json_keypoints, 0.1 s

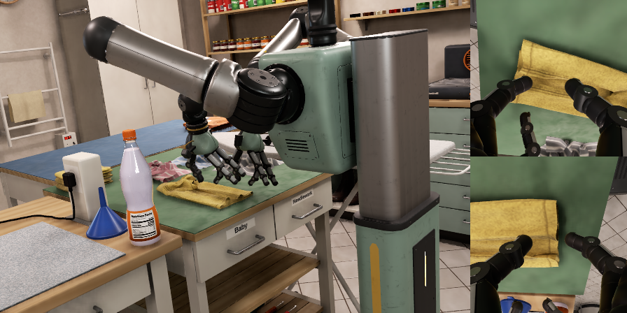R 393 -49 920, 10 21 -97, -100 2 -9, 34, tips 0 -27 145, 23 98 133, 0 25 147, -23 103 129. L 427 67 950, 7 -16 -98, 97 23 3, 34, tips 0 27 145, 23 -103 129, 0 -25 146, -23 -103 129. Base. Camera -607 1011 1347, 68 -70 -24, -73 -67 -10
{"right": {"points": [381.4, -74.9, 1036.9, 419.9, -49.9, 922.7, 366.0, -48.6, 917.7], "thumb": [0.0, -26.8, 145.1], "index": [23.0, 97.9, 133.2], "middle": [0.0, 25.0, 146.5], "ring": [-23.0, 102.6, 129.0]}, "left": {"points": [418.5, 86.7, 1068.4, 453.7, 73.1, 951.3, 401.0, 60.6, 949.4], "thumb": [0.0, 26.9, 144.9], "index": [23.0, -102.9, 128.9], "middle": [0.0, -24.9, 146.4], "ring": [-23.0, -102.7, 129.0]}, "base": [0.0, 0.0, 0.000]}

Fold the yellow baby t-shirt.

{"right": {"points": [381.4, -75.1, 1036.8, 420.0, -50.0, 922.7, 366.0, -48.7, 917.7], "thumb": [0.0, -26.3, 145.0], "index": [23.0, 102.2, 129.1], "middle": [0.0, 25.2, 146.1], "ring": [-23.0, 102.9, 128.7]}, "left": {"points": [396.6, 84.2, 1060.1, 432.8, 64.2, 944.1, 378.4, 58.5, 941.1], "thumb": [0.0, 27.3, 145.2], "index": [23.0, -103.0, 128.6], "middle": [0.0, -25.1, 146.4], "ring": [-23.0, -103.3, 128.6]}}
